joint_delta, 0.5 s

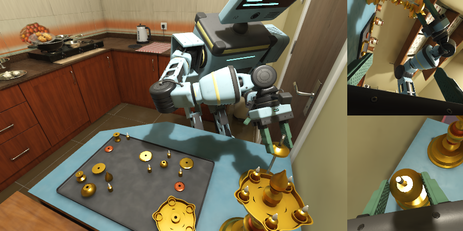R joints 107 42 -68 108 -131 88 64, 621 -207 207, 64 -4 -77, -7 -100 -1, 57. L joints 9 10 -31 130 -103 25 -154, 348 -37 121, 53 -82 21, 2 26 97, 110. Torso joints 380. Base. Camera 858 -633 578, -77 31 -56, 38 93 -1

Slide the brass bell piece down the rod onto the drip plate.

R421510451498414421536490 L500500500501499500501500 B500500500
